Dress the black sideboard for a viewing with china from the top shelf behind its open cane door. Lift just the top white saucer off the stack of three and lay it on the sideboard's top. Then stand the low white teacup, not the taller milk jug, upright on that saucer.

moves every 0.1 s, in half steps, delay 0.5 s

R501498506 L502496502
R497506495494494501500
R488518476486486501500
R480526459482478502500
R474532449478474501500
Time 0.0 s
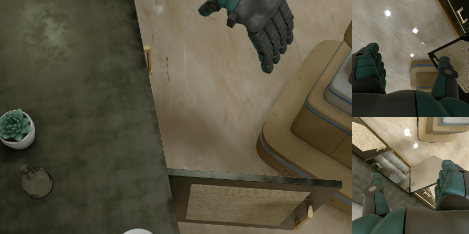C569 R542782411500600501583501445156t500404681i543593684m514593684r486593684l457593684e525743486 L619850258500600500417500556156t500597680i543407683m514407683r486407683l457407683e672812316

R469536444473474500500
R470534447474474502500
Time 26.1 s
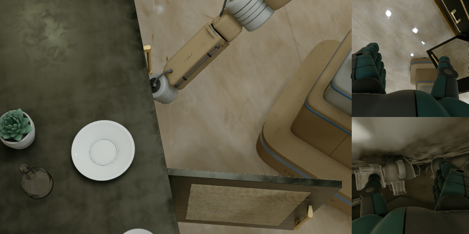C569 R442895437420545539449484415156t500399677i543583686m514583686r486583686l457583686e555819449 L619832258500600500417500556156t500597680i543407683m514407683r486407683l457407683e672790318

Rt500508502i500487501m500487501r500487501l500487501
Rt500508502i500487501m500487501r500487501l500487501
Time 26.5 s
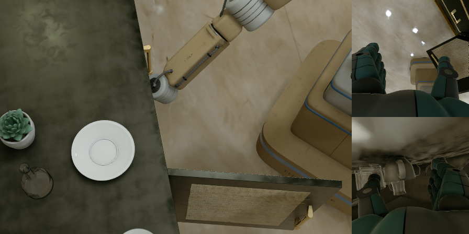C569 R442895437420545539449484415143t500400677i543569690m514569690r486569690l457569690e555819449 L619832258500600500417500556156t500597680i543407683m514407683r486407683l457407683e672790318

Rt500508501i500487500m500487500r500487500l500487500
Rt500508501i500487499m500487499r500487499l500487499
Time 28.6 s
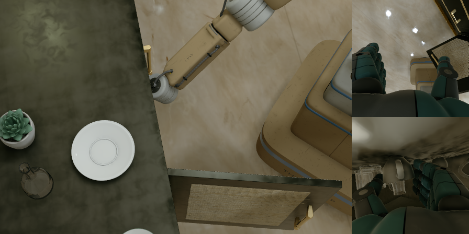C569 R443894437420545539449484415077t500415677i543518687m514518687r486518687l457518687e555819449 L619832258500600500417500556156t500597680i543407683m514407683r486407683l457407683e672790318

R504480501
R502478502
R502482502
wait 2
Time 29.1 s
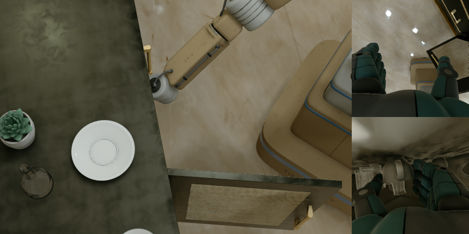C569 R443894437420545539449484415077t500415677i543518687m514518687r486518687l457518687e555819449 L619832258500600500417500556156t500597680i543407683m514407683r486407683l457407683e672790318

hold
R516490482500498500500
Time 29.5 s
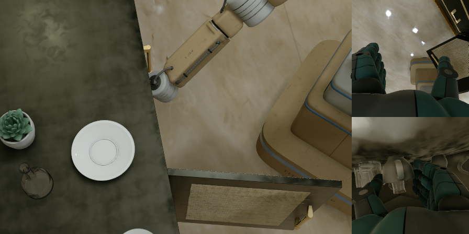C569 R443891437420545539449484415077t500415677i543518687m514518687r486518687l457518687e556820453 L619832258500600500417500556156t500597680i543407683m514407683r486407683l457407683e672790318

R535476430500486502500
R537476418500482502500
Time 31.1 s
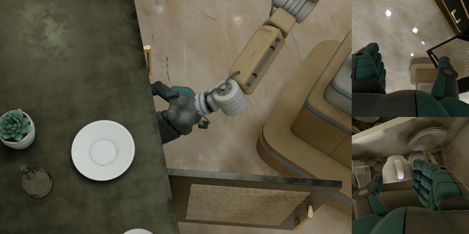C569 R484871392411546493500484401077t500415677i543518687m514518687r486518687l457518687e588833463 L619832258500600500417500556156t500597680i543407683m514407683r486407683l457407683e671790318

R548404502500490500500
R529400485500492500500
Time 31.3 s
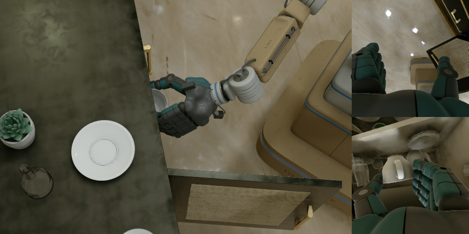C569 R494865394412545487507484402077t500415677i543518687m514518687r486518687l457518687e598834470 L619832258500600500417500556156t500597680i543407683m514407683r486407683l457407683e671790318

R512398471500494500500
R497398458500496500500
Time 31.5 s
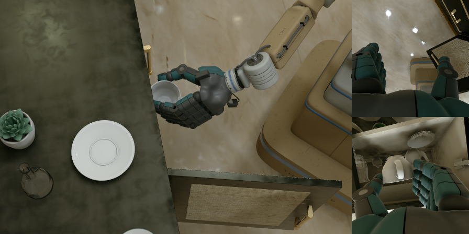C569 R503858397413545482512484402077t500415677i543518687m514518687r486518687l457518687e607834476 L619832258500600500417500556156t500597680i543407683m514407683r486407683l457407683e671790318

R485404450500496500500
R475410444498496500500
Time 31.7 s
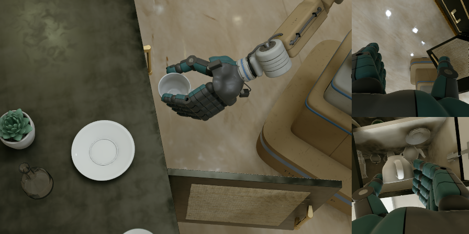C569 R509848397413545478517484403077t500415677i543518687m514518687r486518687l457518687e615833478 L619832258500600500417500556156t500597680i543407683m514407683r486407683l457407683e671790318

R468414442
R459422438500498500500
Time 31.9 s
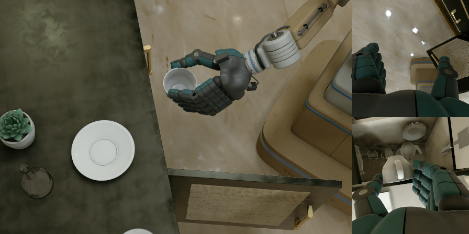C569 R512837395414545475520484403077t500415677i543518687m514518687r486518687l457518687e617833476 L619832258500600500417500556156t500597680i543407683m514407683r486407683l457407683e671789318

R450430433
R439442432500498502500
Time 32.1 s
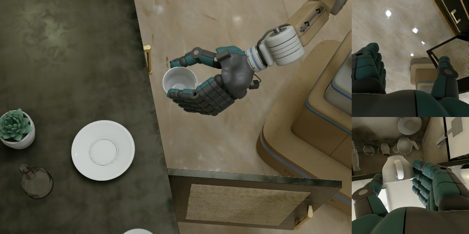C569 R511826390415545474521484403077t500415677i543518687m514518687r486518687l457518687e611835470 L619832258500600500417500556156t500597680i543407683m514407683r486407683l457407683e671789318

R433454431498496502500
R427470432498496500500
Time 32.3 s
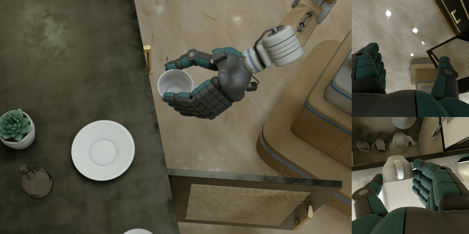C569 R508817384415545473522484404077t500415677i543518687m514518687r486518687l457518687e600835463 L619832258500600500417500556156t500597680i543407683m514407683r486407683l457407683e671790318

R421484434500496500500
R423502440
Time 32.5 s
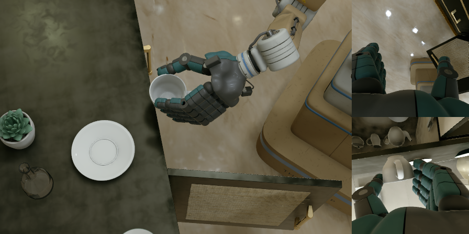C569 R503809377415545472523484404077t500415677i543518687m514518687r486518687l457518687e587833456 L619832258500600500417500556156t500597680i543407683m514407683r486407683l457407683e671790318

R427514449498496502500
R442516462
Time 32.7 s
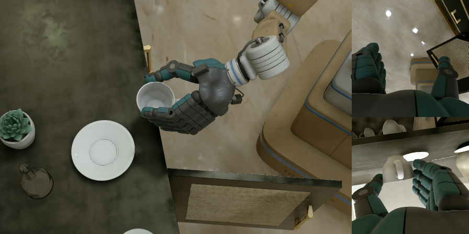C569 R495804369415545472523485404077t500415677i543518687m514518687r486518687l457518687e574829449 L619832258500600500417500556156t500597680i543407683m514407683r486407683l457407683e671790318

R460514476500496500500
R476512485500496500500
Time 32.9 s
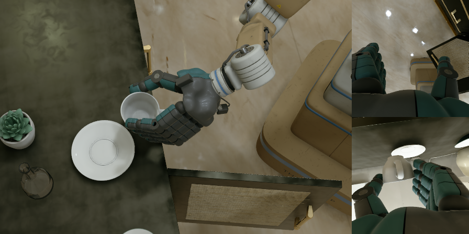C569 R487801361416545471524484404077t500415677i543518687m514518687r486518687l457518687e563824444 L619832258500600500417500555156t500597680i543407683m514407683r486407683l457407683e671790318

R486510491
R490508494
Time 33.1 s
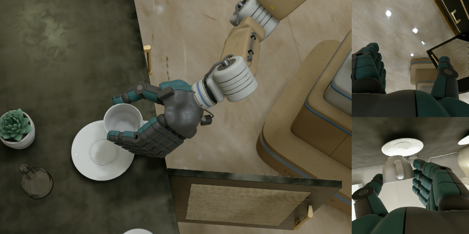C569 R478802355416546471524484404077t500415677i543518687m514518687r486518687l457518687e557819440 L619832258500600500417500555156t500597680i543407683m514407683r486407683l457407683e672790318

R495502495
R498498498
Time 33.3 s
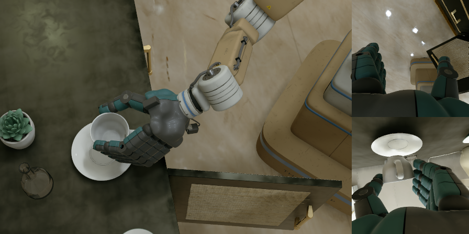C569 R471804351416545470525484404077t500415677i543518687m514518687r486518687l457518687e554816438 L619832258500600500417500556156t500597680i543407683m514407683r486407683l457407683e672790318

R502498500
hold
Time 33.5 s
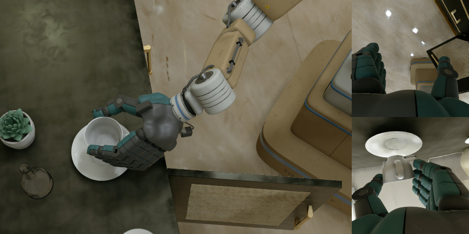C569 R468805349416545470526484405077t500415677i543518687m514518687r486518687l457518687e552815438 L619832258500600500417500555156t500597680i543407683m514407683r486407683l457407683e672790318

hold
R502494502
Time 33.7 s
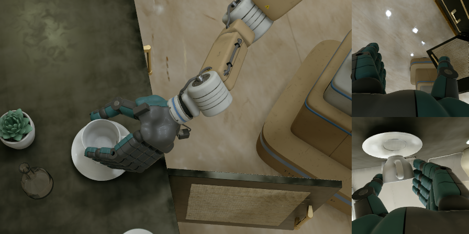C569 R467806349416545469526484405077t500415677i543518687m514518687r486518687l457518687e552815437 L619832258500600500417500555156t500597680i543407683m514407683r486407683l457407683e672790318

hold
R502504502
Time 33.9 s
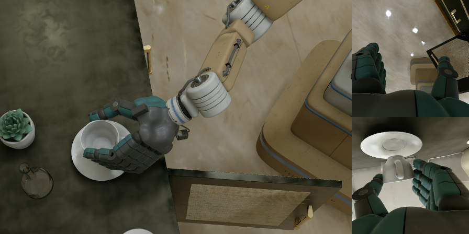C569 R467807348416545469526484405077t500415677i543518687m514518687r486518687l457518687e552815437 L619832258500600500417500556156t500597680i543407683m514407683r486407683l457407683e672790318

R504522501
R504530499
R504524499
R504516501
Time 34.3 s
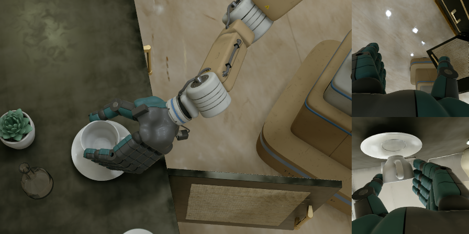C569 R467807348416545469526484405077t500415677i543518687m514518687r486518687l457518687e552815437 L619832258500600500417500556156t500597680i543407683m514407683r486407683l457407683e672790318

R503508503
R502502502
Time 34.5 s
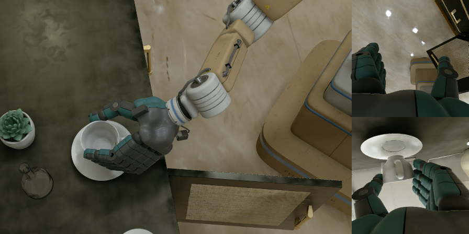C569 R467808348416545469526484405077t500415677i543518687m514518687r486518687l457518687e552815437 L619832258500600500417500556156t500597680i543407683m514407683r486407683l457407683e672790318

hold
hold
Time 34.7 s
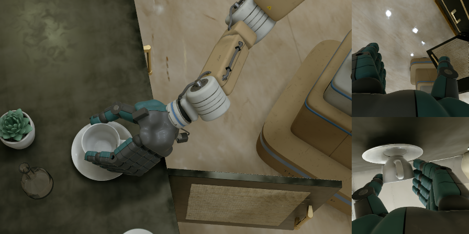C569 R467812348416545469526484405077t500415677i543518687m514518687r486518687l457518687e554816438 L619832258500600500417500556156t500597680i543407683m514407683r486407683l457407683e672790318

R502496502
hold
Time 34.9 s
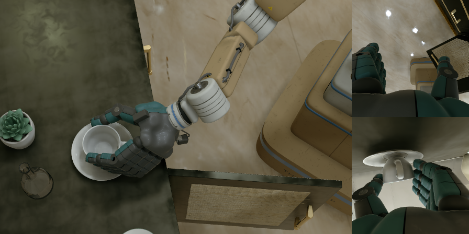C569 R467814348416545469526484405077t500415677i543518687m514518687r486518687l457518687e555817438 L619832258500600500417500556156t500597680i543407683m514407683r486407683l457407683e672790318

R502498502
hold
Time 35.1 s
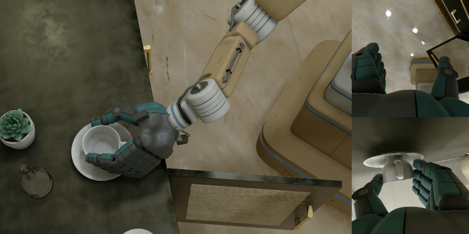C569 R467815348416545469526484405077t500415677i543518687m514518687r486518687l457518687e556818438 L619832258500600500417500556156t500597680i543407683m514407683r486407683l457407683e672790318

R502498502
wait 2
Rt500509502i500495498m500495498r500495498l500495498
Rt500501500i500501500m500501500r500501500l500501500
Rt500499500
Rt500499500i500502500m500502500r500502500l500502500
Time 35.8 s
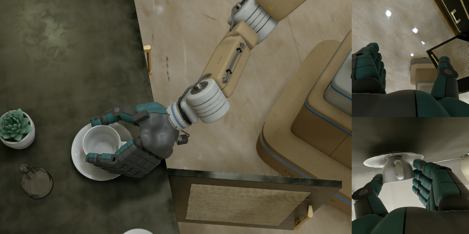C569 R467815348416545469526484405077t500415677i543518686m514518687r486518686l457518686e556818438 L619832258500600500417500556156t500597680i543407683m514407683r486407683l457407683e671790318

R500496502t500498501i500502500m500502500r500502500l500502500
Rt500498501i500503500m500503500r500503500l500503500
R502492502t500495501i500509498m500512498r500509498l500509498
Rt500495502i500511497m500512497r500511497l500511497
R509486502t500492503i500518498m500518498r500518498l500518498
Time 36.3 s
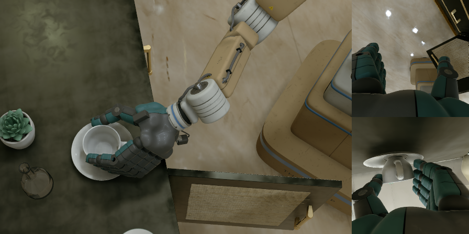C569 R467815348416545469526484405080t500413677i543519687m514519687r486519687l457519687e556818438 L619832258500600500417500556156t500597680i543407683m514407683r486407683l457407683e671790318

R515480505i500525499m500525499r500525499l500525499
R520472508t500497502i500536500m500536500r500536500l500536500
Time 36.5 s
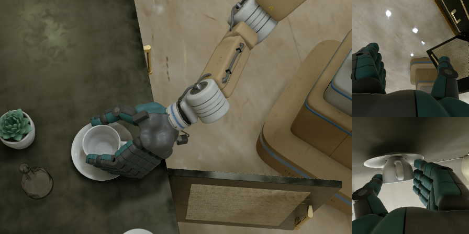C569 R467815348416545469526484405083t500412677i543520687m514520687r486520687l457520687e556818438 L619832258500600500417500556156t500597680i543407683m514407683r486407683l457407683e671790318

R525464511i500532500m500532500r500532500l500532500
R529446512i500537499m500537499r500537499l500537499
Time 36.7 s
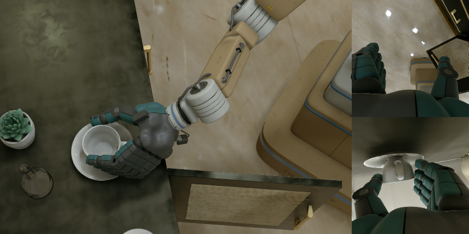C569 R467815348416545469526484405089t500409677i543525686m514525686r486525686l457525686e556818438 L619832258500600500417500556156t500597680i543407683m514407683r486407683l457407683e671790318

R532430513i500526499m500526499r500526499l500526499
R534422513i500520500m500520500r500520500l500520500
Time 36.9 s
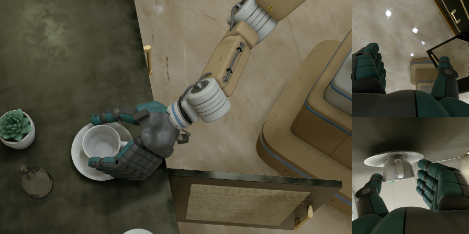C569 R468814349416545469526484405104t500404679i543534684m514534684r486534684l457534684e556818438 L619832258500600500417500556156t500597680i543407683m514407683r486407683l457407683e671790318

R534424513t500501500i500510500m500510500r500510500l500510500
R529438510i500507500m500507500r500507500l500507500
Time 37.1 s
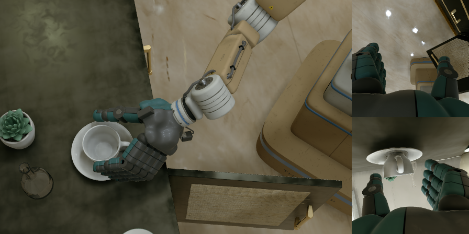C569 R470811349416545469527484405127t500402680i543555685m514555685r486555685l457555685e556818439 L619832258500600500417500556156t500597680i543407683m514407683r486407683l457407683e671790318

R523454509i500506499m500506499r500506499l500506499
R512472506
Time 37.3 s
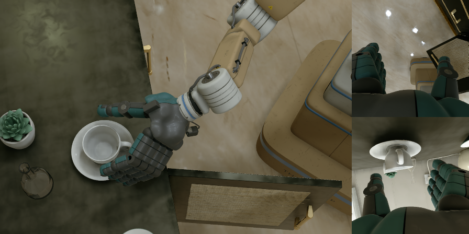C569 R473805351416545469527484405146t500403680i543574685m514574685r486574685l457574685e555817439 L619832258500600500417500556156t500597680i543407683m514407683r486407683l457407683e671790318

hold
hold
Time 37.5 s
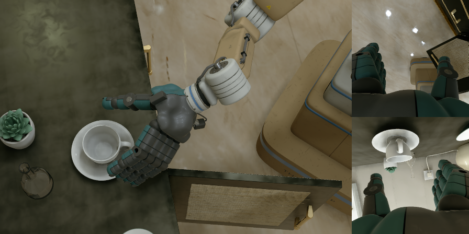C569 R477797352416545469527484405156t500403680i543586685m514586685r486586685l457586685e553816438 L619832258500600500417500556156t500597680i543407683m514407683r486407683l457407683e671790318

hold
hold
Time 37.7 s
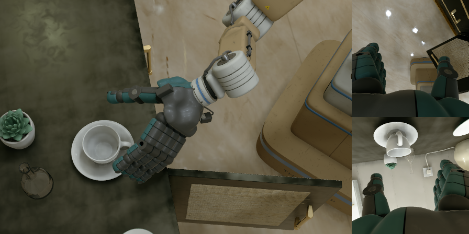C569 R480791353416545469527484405156t500404680i543590684m514590684r486590684l457590684e552814436 L619832258500600500417500556156t500597680i543407683m514407683r486407683l457407683e671790318

hold
hold
